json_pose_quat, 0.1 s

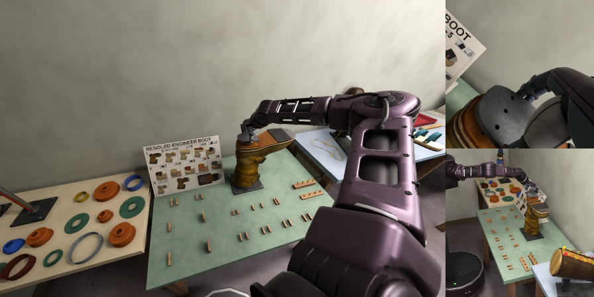R 544 -417 352, 4 -6 -100, 97 -25 5, 62, tips 12 2 105, 20 76 106, 5 78 106, -9 36 47, -18 35 43. Base. Camera 124 -45 752, 66 -38 -65, -50 -87 0
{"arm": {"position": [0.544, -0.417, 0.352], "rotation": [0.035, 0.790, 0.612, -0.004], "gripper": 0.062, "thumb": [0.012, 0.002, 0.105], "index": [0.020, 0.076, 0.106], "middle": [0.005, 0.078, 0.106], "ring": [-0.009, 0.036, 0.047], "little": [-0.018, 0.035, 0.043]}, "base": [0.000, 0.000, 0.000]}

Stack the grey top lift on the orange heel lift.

{"arm": {"position": [0.545, -0.417, 0.350], "rotation": [0.040, 0.789, 0.613, -0.005], "gripper": 0.048, "thumb": [0.012, 0.011, 0.105], "index": [0.020, 0.073, 0.106], "middle": [0.005, 0.071, 0.105], "ring": [-0.009, 0.036, 0.046]}}
